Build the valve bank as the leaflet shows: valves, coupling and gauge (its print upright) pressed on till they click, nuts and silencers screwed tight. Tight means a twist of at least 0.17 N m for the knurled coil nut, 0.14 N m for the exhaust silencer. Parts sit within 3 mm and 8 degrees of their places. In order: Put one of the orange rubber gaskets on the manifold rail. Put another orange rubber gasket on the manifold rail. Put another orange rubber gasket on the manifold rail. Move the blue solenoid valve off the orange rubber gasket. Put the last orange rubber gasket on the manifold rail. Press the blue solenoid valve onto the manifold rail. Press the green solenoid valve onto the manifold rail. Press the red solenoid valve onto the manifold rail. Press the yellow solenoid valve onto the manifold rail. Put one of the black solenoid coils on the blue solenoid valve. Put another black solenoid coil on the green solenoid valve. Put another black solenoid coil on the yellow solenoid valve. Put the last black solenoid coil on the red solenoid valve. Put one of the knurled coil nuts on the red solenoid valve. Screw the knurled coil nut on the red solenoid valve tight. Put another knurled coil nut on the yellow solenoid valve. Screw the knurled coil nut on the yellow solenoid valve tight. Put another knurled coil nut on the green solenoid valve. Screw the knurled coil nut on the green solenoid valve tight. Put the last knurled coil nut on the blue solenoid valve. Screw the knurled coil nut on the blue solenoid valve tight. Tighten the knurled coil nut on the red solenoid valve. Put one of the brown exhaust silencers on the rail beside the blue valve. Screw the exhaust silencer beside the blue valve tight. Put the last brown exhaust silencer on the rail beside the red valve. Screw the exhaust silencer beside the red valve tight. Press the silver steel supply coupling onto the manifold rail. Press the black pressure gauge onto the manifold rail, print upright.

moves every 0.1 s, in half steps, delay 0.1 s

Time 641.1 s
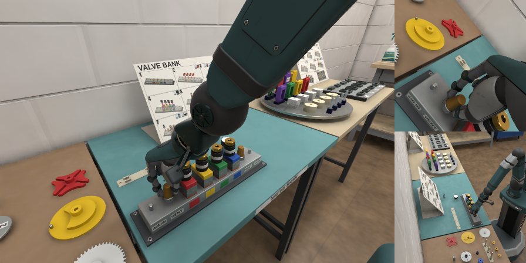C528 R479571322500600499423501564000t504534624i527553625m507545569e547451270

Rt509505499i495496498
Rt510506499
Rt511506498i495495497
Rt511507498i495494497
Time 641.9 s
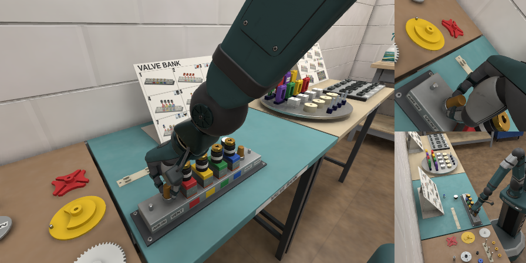C528 R479571322500600499423501564008t514529624i517559625m507545569e547451270

Rt503496500i498506500
Rt501496500i500505500
Rt495498500i506502500
Rt488502500i511498500
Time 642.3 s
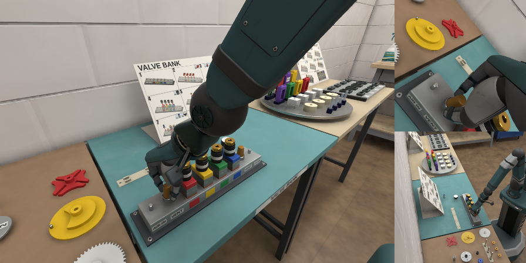C528 R479571321500600499423501564014t517526624i516564625m507545569e547451270

Rt486506500i513495500
Rt490507500i508493500
Rt498508499i502493499
Rt505509499i496491498
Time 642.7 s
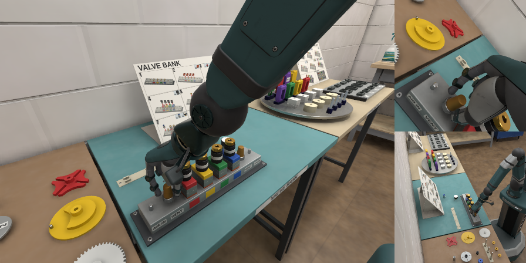C528 R479571322500600499423501564007t503530624i529559625m507545569e547451270

Rt508510499i494490498
Rt509506500i496494499
Rt508506499
Rt509506499i496495498
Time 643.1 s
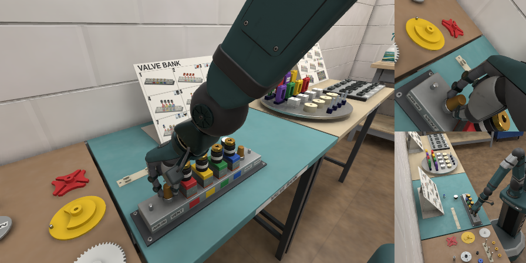C528 R479571321500600499423501564001t504534624i526554625m507545569e547451270

Rt509506498i495496497
Rt511506498i495496497
Rt511507498i495495497
Rt511508497i495494497
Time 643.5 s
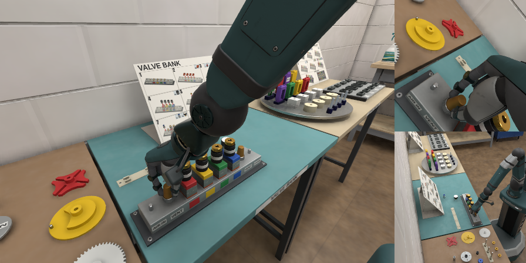C528 R479571321500600499423501564004t507531624i523557625m507545569e547451270

Rt510509497
hold
Rt504500500i498501500
Rt504497500i499504500
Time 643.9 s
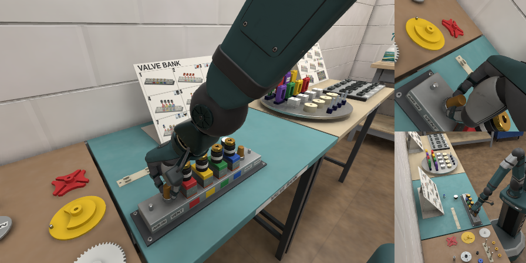C528 R479571322500600499423501564008t514530624i517559625m507545569e547451270

Rt503496500i499505500
Rt497497500i503503500
Rt490500500i508500500
Rt486504500i512496500
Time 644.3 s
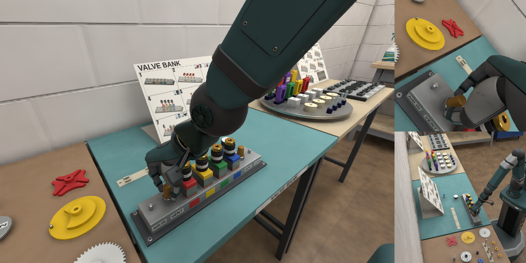C528 R479571322500600499423501564013t517526624i516564625m507545569e547451270

Rt488507500i511494500
Rt495508500i505493500
Rt503509499i499492498
Rt507510499i494490498
